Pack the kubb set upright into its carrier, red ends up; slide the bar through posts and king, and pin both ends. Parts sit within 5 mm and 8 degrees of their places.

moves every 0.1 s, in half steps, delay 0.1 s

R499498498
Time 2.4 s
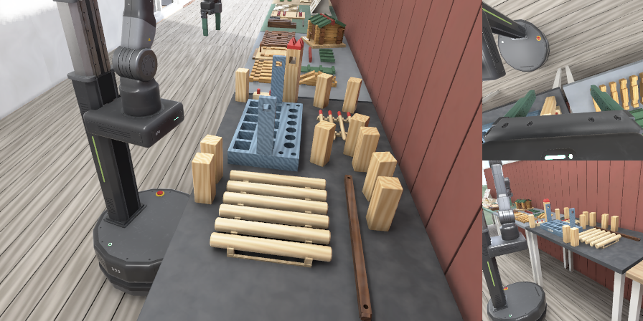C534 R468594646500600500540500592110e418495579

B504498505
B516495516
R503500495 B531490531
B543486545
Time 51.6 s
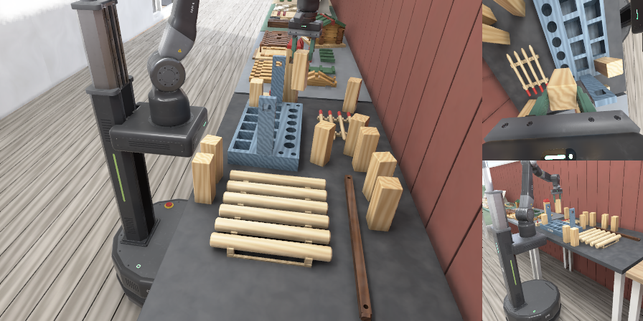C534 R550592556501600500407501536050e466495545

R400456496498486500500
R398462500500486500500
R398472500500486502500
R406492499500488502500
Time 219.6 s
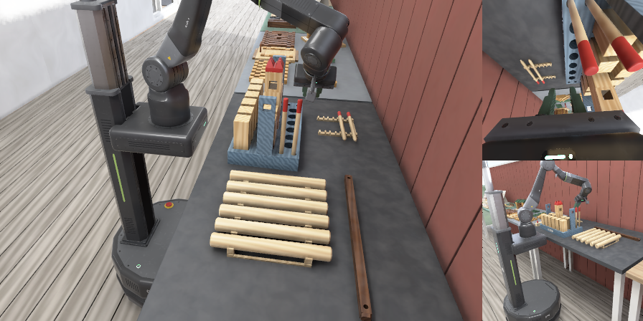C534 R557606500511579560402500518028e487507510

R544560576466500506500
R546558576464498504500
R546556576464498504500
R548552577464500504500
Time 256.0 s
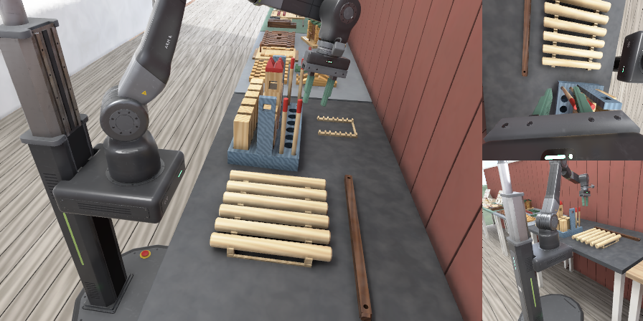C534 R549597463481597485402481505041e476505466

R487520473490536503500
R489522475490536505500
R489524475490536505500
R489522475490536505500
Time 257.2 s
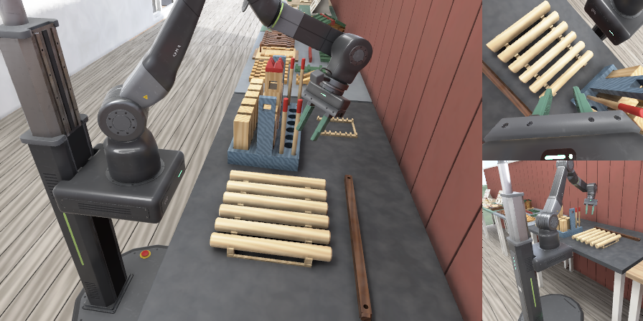C534 R544614449460591489439483578041e489512461

R493532490492536502500
R496534494490536503500
R494534498490536505500
R496536500492536504500
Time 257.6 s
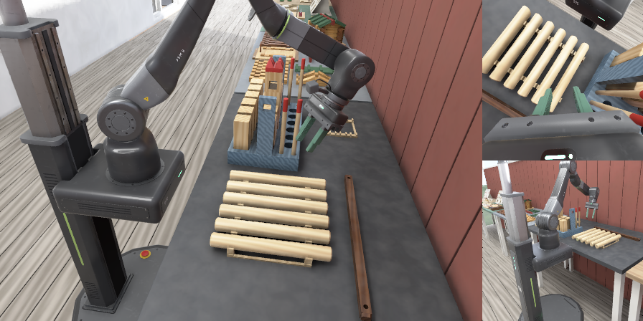C534 R543622448455589494463487592041e494517460

R496536500492536502500
R496538500490536503500
R496540502490536505500
R498540502492536504500
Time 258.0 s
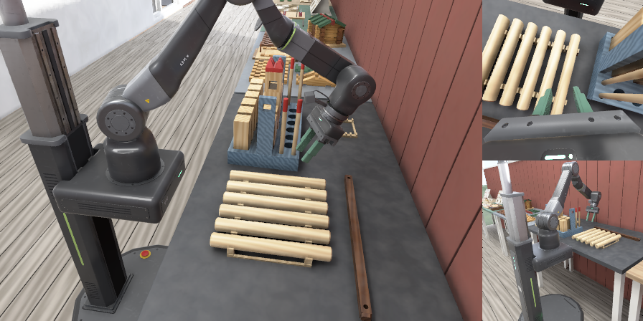C534 R542630448452588501490493599041e499521458

R498538502492534502500
R498534502492530502500
R498528502494524502500
R498522500496514500500
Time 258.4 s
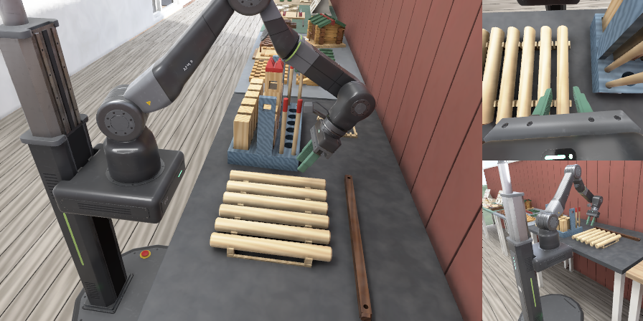C534 R542638449450586507512499599041e503526457

R498516500498506500500
R498510500500502500500
hold
hold
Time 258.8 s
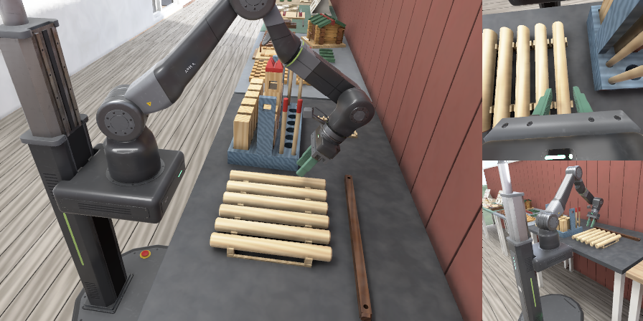C534 R542641449450586508515500599041e505527457

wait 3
R498498500
hold
hold
R498506500
R498514498
R496526498
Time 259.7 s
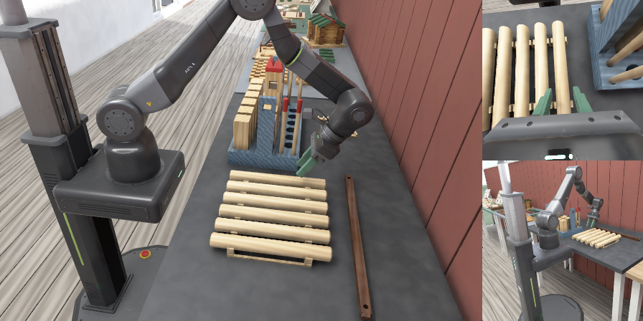C534 R542642449450587508515500599041e505528457

R496536498
R498542498500502498500
R498540498
R498530500
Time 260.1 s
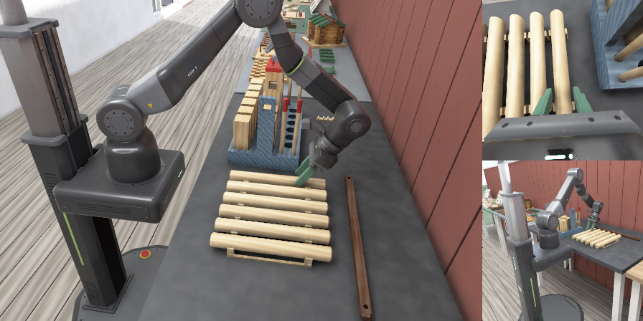C534 R542651448451587508516500599041e509532456

R498518500
R498508500
hold
hold
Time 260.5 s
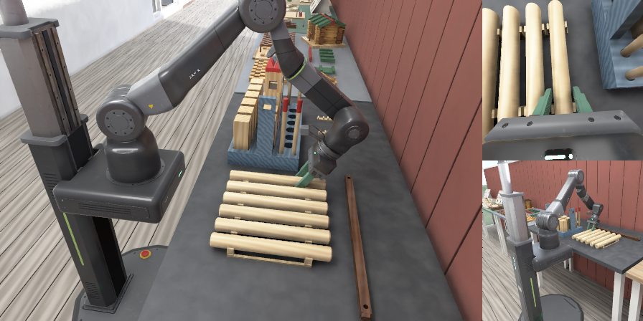C534 R542653448451587508516500599041e510533457

R498498500500500500460
hold
hold
hold
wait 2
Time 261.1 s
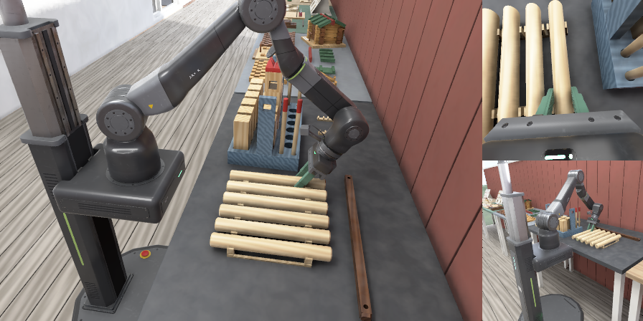C534 R542653448451587508516500599033e510533457

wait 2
R498488498
R498476498
R498458500
R500442500
R500422500
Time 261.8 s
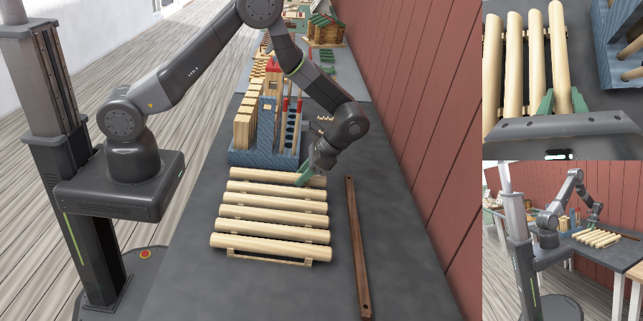C534 R542645448451587508516500599033e506529456

R498406500
R498394500
R498390500
R498388500
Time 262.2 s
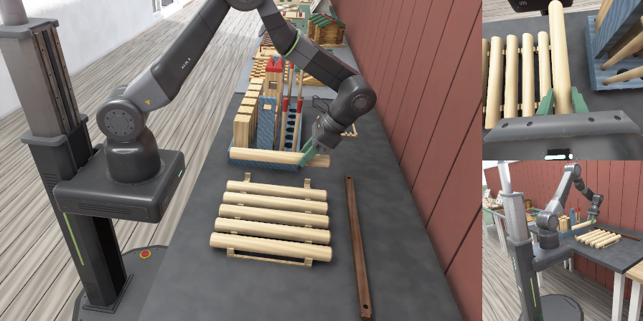C534 R542624448452587508516500599033e496518456

R498388500
R500390502
R502392506
R509396516
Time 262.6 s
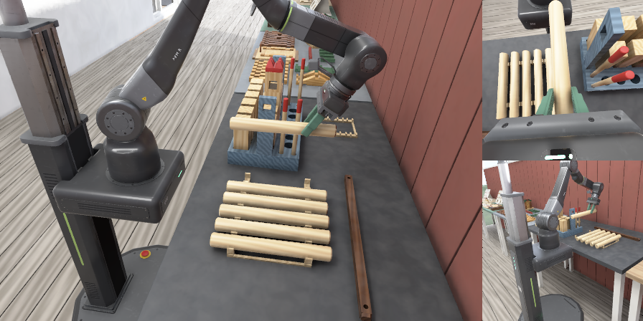C534 R543600449451587508516500599033e487511456

R515400527500498496500
R528412543499498486500
R539422556499498476500
R548434568498496470500
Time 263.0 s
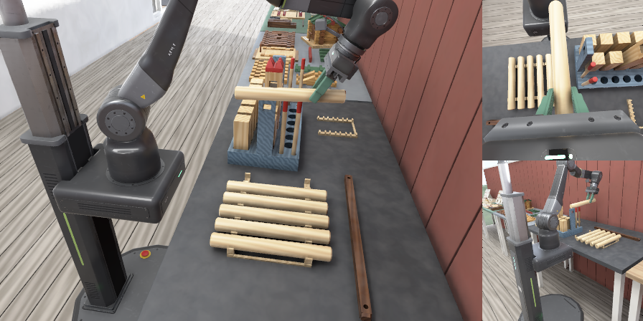C534 R548583456458590507515499599033e482508459

R554444575498494466500
R558456581500496464500
R560464585500496462500
R562472585500496462500
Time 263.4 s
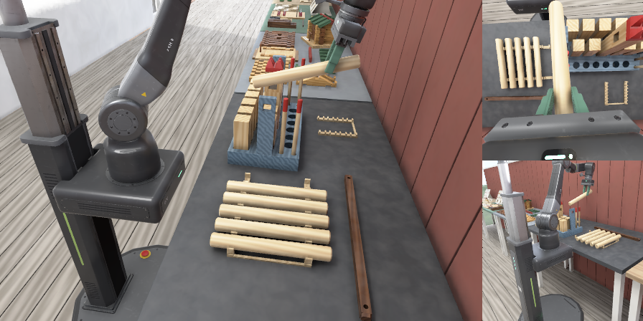C534 R562571475485599505511497599033e478506466

R561478587500494462500
R557482587500494462500
R549482590498496460500
R533482592498496460500
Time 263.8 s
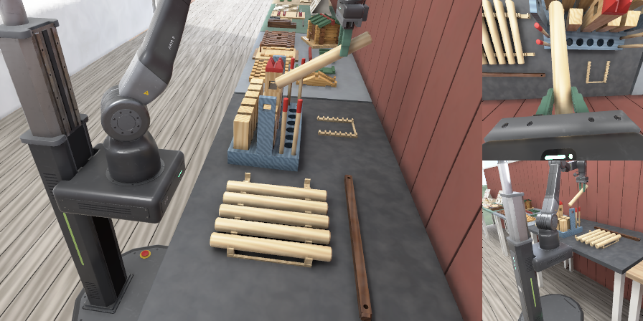C534 R574567494513599504506496600033e476506473

R515482597500496462500
R495484596500494462500
R481486593498494462500
R467486590498496462500
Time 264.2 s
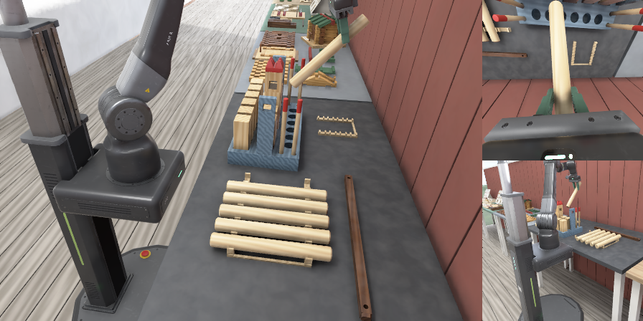C534 R575564515540591503501496600033e466503479

R458488588500496462500
R452494589500494462500
R452502589498494462500
R454514586498494464500
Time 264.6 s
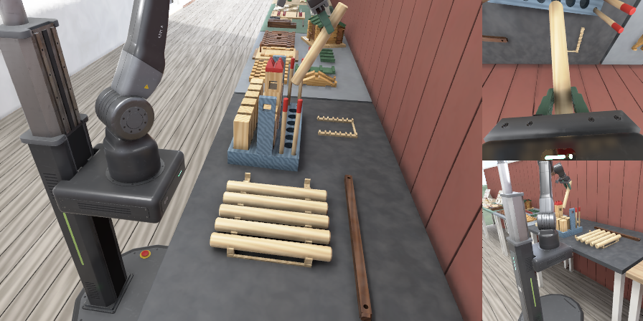C534 R566563535565576504497497600033e454499481

R456528584498496466500
R462544574500496468500
R467558564500494470500
R474570547499494474500
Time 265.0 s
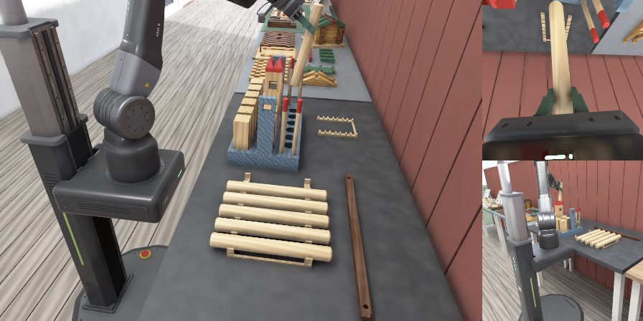C534 R559570550579560505494499600033e453501488

R480578533499496480500
R487576519501498488500
R492566508
R498546500500500500500
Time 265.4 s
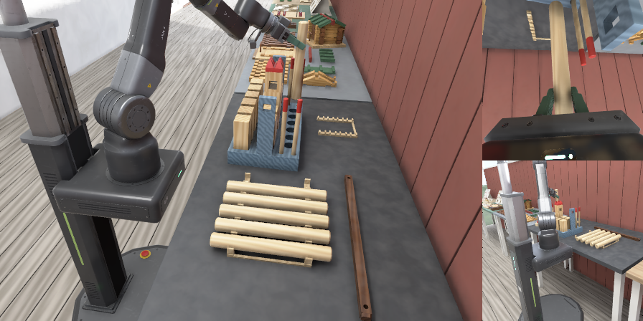C534 R555588557586550507492500600033e458506495

R500528498
R498512498
hold
hold
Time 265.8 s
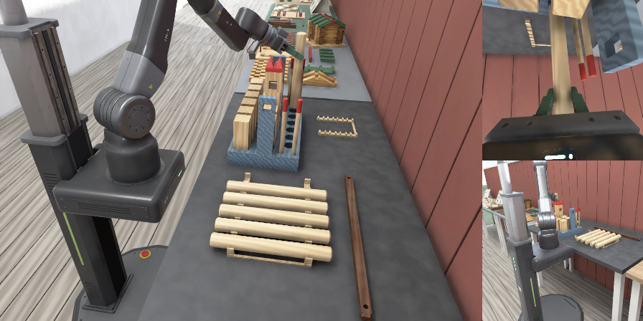C534 R555592557586550507492500600033e460507497

hold
hold
hold
R500496496
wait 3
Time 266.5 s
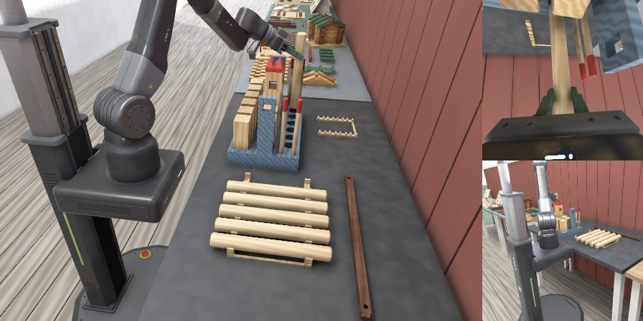C534 R555592557586550507492500600033e460507497

R498504496
R498510496502500498500
R500514496
R500514498
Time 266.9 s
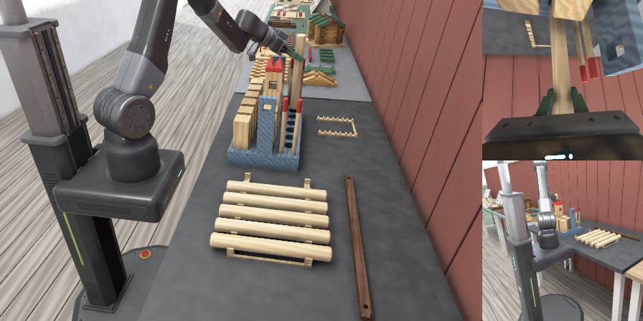C534 R555594557587550507492500600033e461508497

R498512498
R498512498
R498516498
R498522498
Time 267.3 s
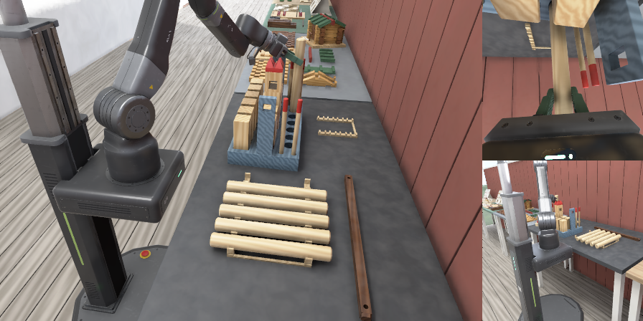C534 R555598557587550507492500600033e462509499

R498530498
R498534498
R498528498
R498520498
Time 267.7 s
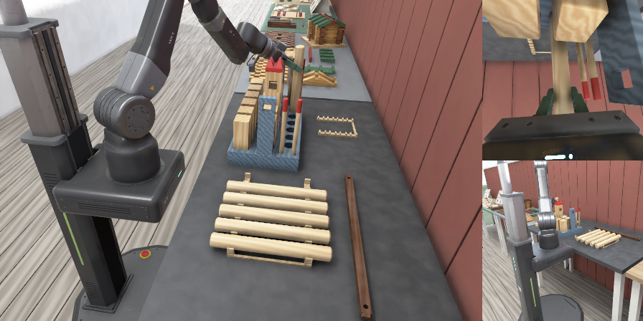C534 R555604557587550507492500600033e465512501

hold
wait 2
R500500498500500500510
R500500498500500500509
hold
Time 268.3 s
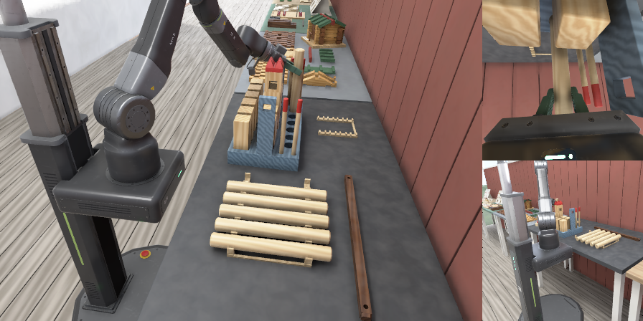C534 R555606557587550507492500600034e466512502

hold
hold
hold
R498492498
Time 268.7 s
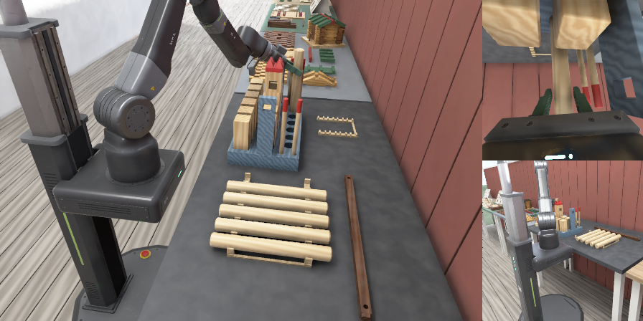C534 R555606557587550507492500600042e466512502

R498484498
R498466498
R498446498
R498428498
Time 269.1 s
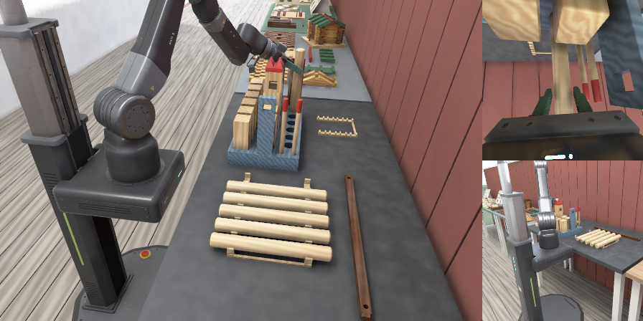C534 R555599557587549507492500600042e463509499

R498412498
R500410496
R499420490
R501438472500502504500
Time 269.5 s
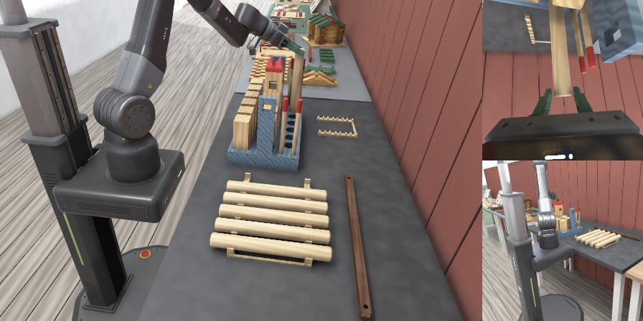C534 R555583556586550508492500600042e456504493

R499458448501502510500
R500474422501502516500
R499490402501504524500
R498502392502504530500
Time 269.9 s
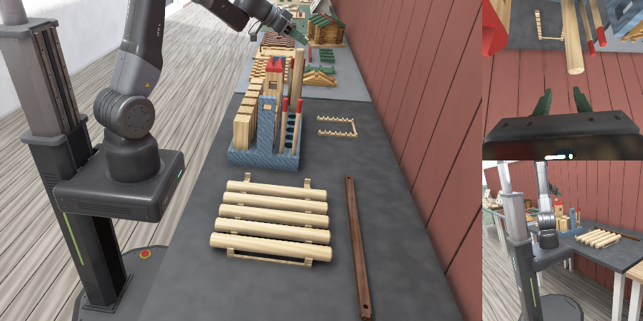C534 R555576544582557507493498600042e450498482

R496510388500504534500
R494514388500504534500
R492518390500506536500
R490520388500506536500
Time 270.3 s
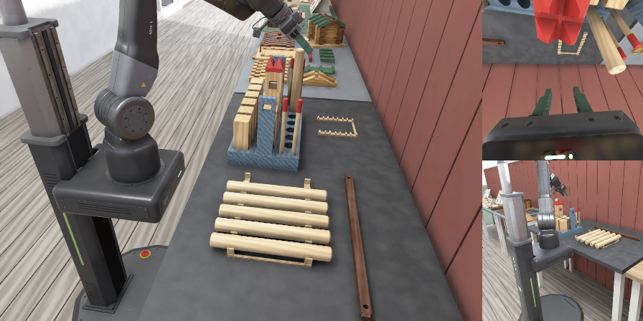C534 R554578520566575505496496600042e446495471

R490522390502506538500
R488526390502506538500
R486526393500504538500
R485528395500504538500
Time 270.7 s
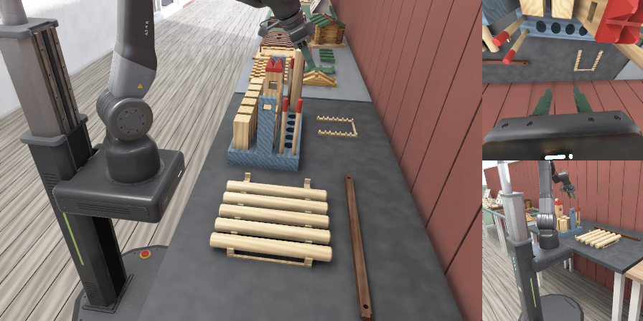C534 R552583497543590505501494600042e448494465

R483530395500506540500
R483532395500506540500
R481532395500504538500
R481534397500504538500
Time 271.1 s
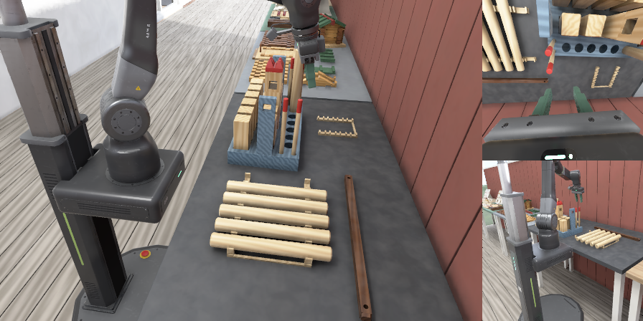C534 R549590475516599505506494600042e456496462

R479536397500506538500
R479540397500506538500
R477544399500504538500
R477554407500504538500
